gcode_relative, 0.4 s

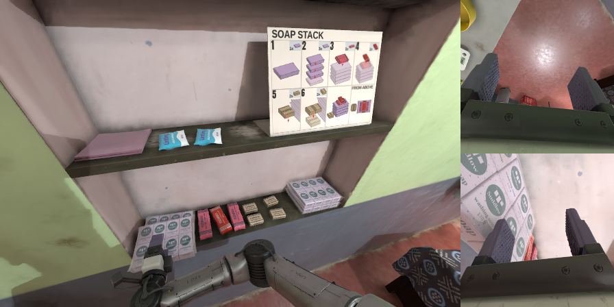R 604 -64 135, 86 -47 -20, 18 -10 98, 70. L 485 388 409, 0 0 -100, 0 -100 0, 94. Head -42 33. Camera 226 -60 715, 62 -57 -54, -67 -74 0

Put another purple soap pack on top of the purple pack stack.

T1 G91 G1 X-29.2 Y15.8 Z-45.1 A-3.5 B-6.2 C0.4 S69.9
